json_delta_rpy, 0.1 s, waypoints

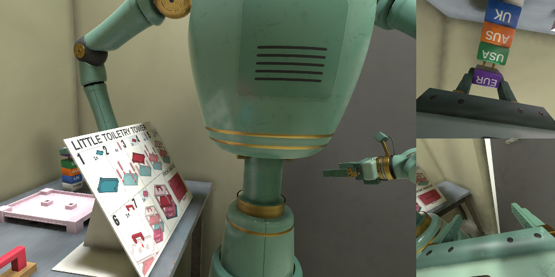R 146 -257 141, 71 65 -28, 68 -73 3, 110. L 228 645 146, 36 91 -21, -93 37 0, 47. Base. Camera -631 124 346, 99 3 -16, 4 -100 4

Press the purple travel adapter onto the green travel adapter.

{"right": {"position": {"x": 0.0, "y": -0.2, "z": 0.2}, "rotation": {"roll": 0.1, "pitch": 0.0, "yaw": -0.3}}, "left": {"position": {"x": 0.1, "y": -0.1, "z": -9.3}, "rotation": {"roll": -0.5, "pitch": 0.1, "yaw": 0.6}, "grip": 0.34}}
